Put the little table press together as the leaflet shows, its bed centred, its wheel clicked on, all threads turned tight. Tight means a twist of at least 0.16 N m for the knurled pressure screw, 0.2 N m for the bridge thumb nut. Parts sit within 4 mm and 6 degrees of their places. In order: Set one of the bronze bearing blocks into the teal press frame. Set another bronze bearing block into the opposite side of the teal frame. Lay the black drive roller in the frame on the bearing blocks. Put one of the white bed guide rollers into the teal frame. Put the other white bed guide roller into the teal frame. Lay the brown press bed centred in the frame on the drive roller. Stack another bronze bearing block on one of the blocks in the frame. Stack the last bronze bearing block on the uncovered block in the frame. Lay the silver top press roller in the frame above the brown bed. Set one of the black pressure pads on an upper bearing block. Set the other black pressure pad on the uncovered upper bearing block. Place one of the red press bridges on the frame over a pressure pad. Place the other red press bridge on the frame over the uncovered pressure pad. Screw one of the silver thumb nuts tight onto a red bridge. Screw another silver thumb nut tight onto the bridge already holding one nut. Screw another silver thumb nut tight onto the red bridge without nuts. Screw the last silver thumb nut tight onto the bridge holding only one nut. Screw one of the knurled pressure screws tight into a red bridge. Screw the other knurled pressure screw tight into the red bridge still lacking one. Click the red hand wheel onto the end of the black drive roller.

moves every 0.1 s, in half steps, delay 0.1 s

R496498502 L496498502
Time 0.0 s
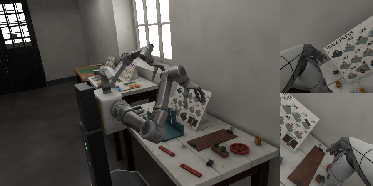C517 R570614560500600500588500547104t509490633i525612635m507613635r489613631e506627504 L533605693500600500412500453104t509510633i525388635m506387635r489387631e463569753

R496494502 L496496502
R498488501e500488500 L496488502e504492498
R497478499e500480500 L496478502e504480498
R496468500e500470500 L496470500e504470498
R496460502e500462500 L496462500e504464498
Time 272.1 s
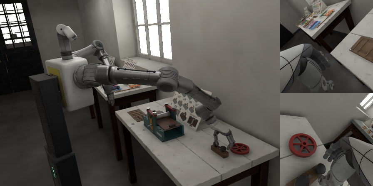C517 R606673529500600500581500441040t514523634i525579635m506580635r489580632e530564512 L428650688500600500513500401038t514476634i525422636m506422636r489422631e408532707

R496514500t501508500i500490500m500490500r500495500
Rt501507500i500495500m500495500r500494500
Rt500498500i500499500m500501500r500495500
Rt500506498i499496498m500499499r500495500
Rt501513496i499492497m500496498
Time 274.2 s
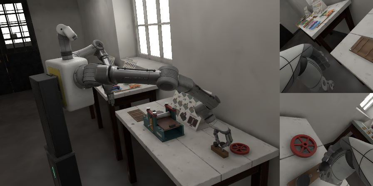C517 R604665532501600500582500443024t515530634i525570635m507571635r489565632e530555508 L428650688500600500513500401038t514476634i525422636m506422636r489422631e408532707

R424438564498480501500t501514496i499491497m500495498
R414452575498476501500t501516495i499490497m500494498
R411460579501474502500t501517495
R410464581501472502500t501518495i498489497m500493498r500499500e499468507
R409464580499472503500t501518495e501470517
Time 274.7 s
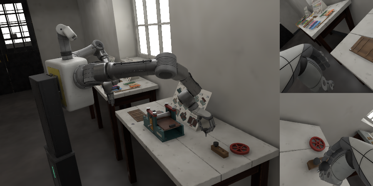C517 R582652552501600500593499463023t515530633i525570635m507571635r489565632e529541505 L428650688500600500513500401038t514476634i525422636m506422636r489422631e408532707

R409462580499474503500t501518495e503474525
R408462582498474501500t501518495
R407462580498472501500t501518495
R409462580501472502500t501518495
R409464580501474502500t501518495
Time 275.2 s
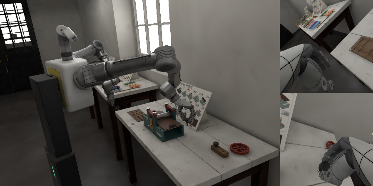C517 R555641576501600500600499490023t515530633i525570635m507571635r489564632e529535511 L428650688500600500513500401038t514476634i525422636m506422636r489422631e408532707

R411464579499474503500t501518495
R411464579499472503500t501518495e506484561
R411464579500472500500t501518495
R409466580500472500500t501518495
R408468578501472502500t501518495
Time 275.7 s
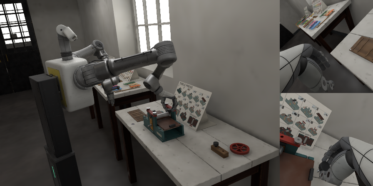C517 R534633595501600500599499514023t515530634i525570635m507571635r489564632e531531526 L428650688500600500513500401038t514476634i525422636m506422636r489422631e408532707

R410470577501474502500t501518495
R413476573500474500500t501517495
R419484568500476500500t501517495e492494583
R428494560501478502500t501518495
R446510545501484502500t501518495
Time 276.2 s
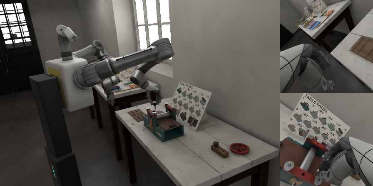C517 R512628615501600500593499537023t515530634i525570635m507571635r489564632e530529547 L428650688500600500513500401038t514476634i525422636m506422636r489422631e408532707

R473528522500492500500t501518495
R491530504t501517495
R498516496t501517495
Rt501517495
Rt501518495
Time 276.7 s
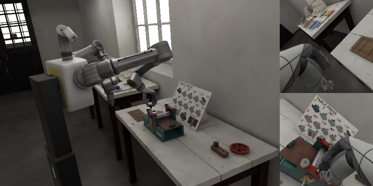C517 R508633618501600500592500540023t515530634i525570635m507571635r489564632e529534553 L428650688500600500513500401038t514476634i525422636m506422636r489422631e408532707

R497498499t501518495
Rt501517495
Rt501517495
R501500497t501517495
Rt501518495
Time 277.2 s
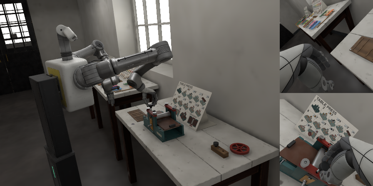C517 R508633618501600500592500540023t515530634i525570635m507571635r489564632e529534553 L428650688500600500513500401038t514476634i525422636m506422636r489422631e408532707

Rt501518495
Rt501517495
Rt501517495
R497500499t501517495
R497504497500500496500t500517495
R495508498499500494500t500517495
R495510498t500517495
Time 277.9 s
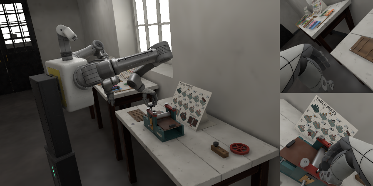C517 R508635618503600499592497540023t515530634i525570635m507571635r489564632e529535554 L428650688500600500513500401038t514476634i525422636m506422636r489422631e408532707

R497512497499500498500t500517495
R498512496t500517495
R499512498t500517495
R497510499t500517495
R497508499500502500500t500517495
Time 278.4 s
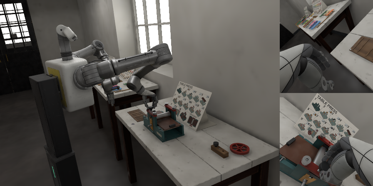C517 R508638618504600499592497540023t515530634i525570635m507571635r489564632e529538556 L428650688500600500513500401038t514476634i525422636m506422636r489422631e408532707

R497502499500516500500t500517495
R497500499500536500500t500517495m499492497
R498502501500562500500t500517495
R498502501499580498500t500517495
R498500501499584498500t500517495
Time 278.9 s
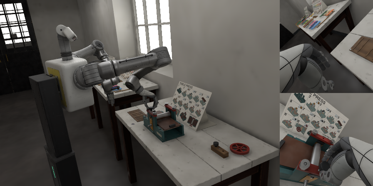C517 R508639618503600497599497490023t515531633i525570635m506571635r489564632e527544564 L428650688500600500513500401038t514476634i525422636m506422636r489422631e408532707

R498502501500574500500t500517495
R497500499500544500500t500517495
R497500499500516500500t500517495
Rt500517495
Rt500517495
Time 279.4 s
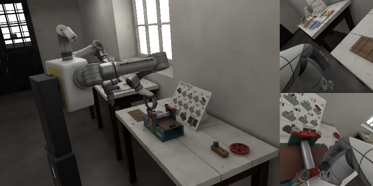C517 R508639618502600497593497463023t515531633i525570635m506571635r489564632e526549568 L428650688500600500513500401038t514476634i525422636m506422636r489422631e408532707

Rt500513497i499491498m500494498
Rt500504499i500497499m500498499
R494500496t500499500i500501500m500501500
R480500481503500503500r500501500
R470500463507500506500t500499500r500502500
R491498458t500498500i499497499m500501500
R522498468t499496500i499496499m500503500r500504500
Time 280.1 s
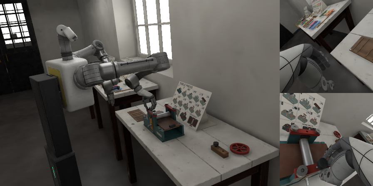C517 R506639613500600500593500464027t515530633i525574636m506572635r489566632e528549563 L428650688500600500513500401038t514476634i525422636m506422636r489422631e408532707

R535498504i499501499m500504500r500504500
R530500541i500503500r500507500
R523498560r500508500
R519498564
R497500556t501509500
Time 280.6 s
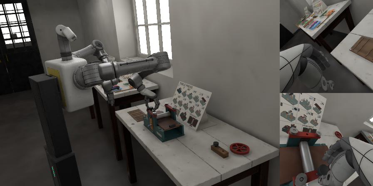C517 R512639620499600499593500464038t514521634i525576635m506576635r489574632e527549566 L428650688500600500513500401038t514476634i525422636m506422636r489422631e408532707

R470498540502500499500t500503500r500502500
R463496495t500500501
R464496451t500499500
R468500427r499495499
R472500425r500493499
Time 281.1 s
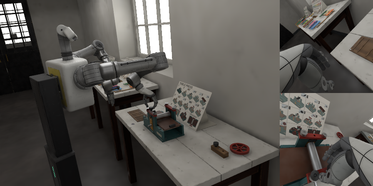C517 R507639621500600500593500464038t514526634i525576635m507583637r489580632e526549568 L428650688500600500513500401038t514476634i525422636m506422636r489422631e408532707

R498500439m500492498
R527500463i498493499m500498499r500499500
R537500505r500501500
R530500541i500499500m500501500
R522500558i500501500
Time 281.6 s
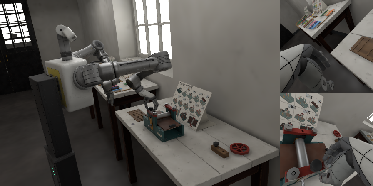C517 R510639614499600500593500464036t514524634i524575635m506576635r489576631e528548562 L428650688500600500513500401038t514476634i525422636m506422636r489422631e408532707

R518498562
R497498556t501508499
R470498540
R463498495t500501500
R466498450t500499500
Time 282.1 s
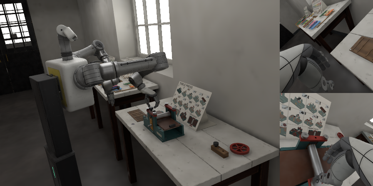C517 R509639628500600500593500464034t515526634i524576635m506576635r489579632e525550571 L428650688500600500513500401038t514476634i525422636m506422636r489422631e408532707

R468500427r499494499
R472500425r499492499
R498500439i500497500m499492499r500498500
R527500463i499493499
R537500505m500499500r500501500
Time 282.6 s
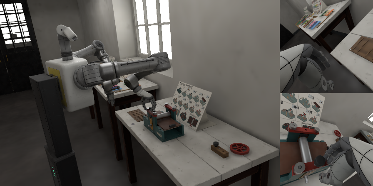C517 R506639612500600500593500464035t514525634i525577635m506576635r489576631e528549561 L428650688500600500513500401038t514476634i525422636m506422636r489422631e408532707

R532500540i500499500m500501500r500501500
R522498558i500501500
R516498563t501506500
R495500555t501509500
R472498539t501503500
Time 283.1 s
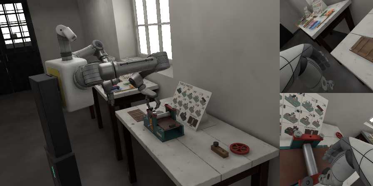C517 R513639624500600499593500463036t514524634i525576635m506576635r489576631e526549569 L428650688500600500513500401038t514476634i525422636m506422636r489422631e408532707

R463496495
R464498451t500499500
R468500427
R474500424r499492499
R498500439m499492498r500498500
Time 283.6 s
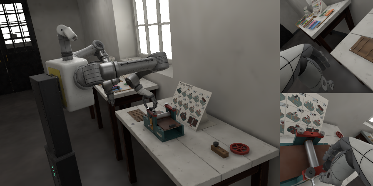C517 R506639618500600501593500464039t514526634i526581636m507580636r489577631e527549566 L428650688500600500513500401038t514476634i525422636m506422636r489422631e408532707

R527500463i499493500m500497500
R536500506i500498500m500499500r500501500
R530500541
R522498558m500501500
R518498562
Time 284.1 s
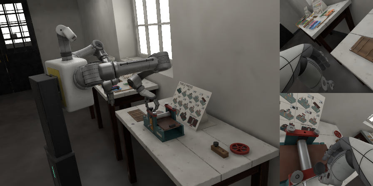C517 R511639617499600500593501464041t513518635i525576635m506576635r488577631e527549565 L428650688500600500513500401038t514476634i525422636m506422636r489422631e408532707

R497498554t501508499
R472498539t500503499
R463498495t500501500
R464498451t500499500
R468500427
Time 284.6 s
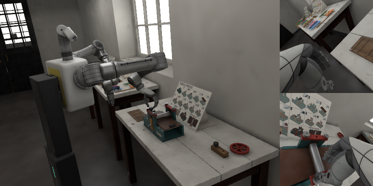C517 R508639625500600500593500464034t515526634i525576635m506577635r489583632e525550570 L428650689500600500513500401038t514476634i525422636m506422636r489422631e408532707

R472500425r500493499
R498500439m499492498
R527500463i498493499r500499500
R537500505i500498500m500499500r500501500
R530500541r500501500
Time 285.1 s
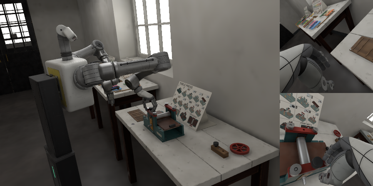C517 R509639612500600500593500464034t514525634i525576635m506575635r489576631e528548561 L428650688500600500513500401038t514476634i525422636m506422636r489422631e408532707

R522498558
R518498562t501506500m500501500
R495500555t501508499
R472498539
R463496495t500501500
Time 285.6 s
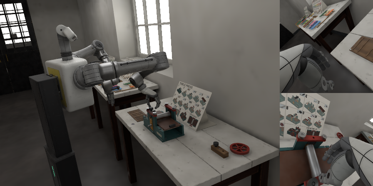C517 R511640627499600499593500464034t514526634i525576635m506576635r489577631e525550572 L428650688500600500513500401038t514476634i525422636m506422636r489422631e408532707

R464498451t500499500
R468500427r499495499
R474500424t500499500m500496500r499492499
R498500439m499491499r500498500
R525500464i498494499m500497499
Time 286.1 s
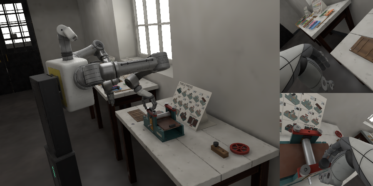C517 R505639614500600500593500464037t514525634i526580636m507577636r488576631e528549564 L428650688500600500513500401038t514476634i525422636m506422636r489422631e408532707

R535500504m500500499r500501500
R528500536m500501500
R503498536
R486498522t501505500
R485498507t501506500
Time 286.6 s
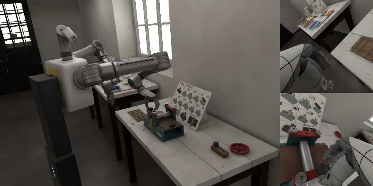C517 R509640618500600500593500464036t514524634i524576635m506576635r488577631e527549565 L428650688500600500513500401038t514476634i525422636m506422636r489422631e408532707

R493498499t500502500
hold
hold
hold
hold
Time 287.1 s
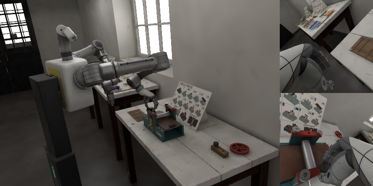C517 R509639618500600500593500464034t514526634i524576635m506576635r488577631e527549566 L428650688500600500513500401038t514476634i525422636m506422636r489422631e408532707

R478498481
R464498466
R491498462
R526500470
R535500504
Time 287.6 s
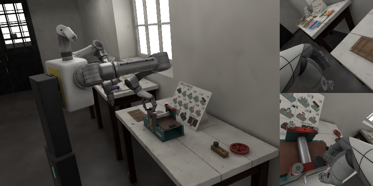C517 R508639611500600500593500464034t514526634i525576635m506576635r488577631e528549562 L428650688500600500513500401038t514476634i525422636m506422636r489422631e408532707

R530500541
R523498560
R519498564
R496498557t502509499
R472498539t501503499
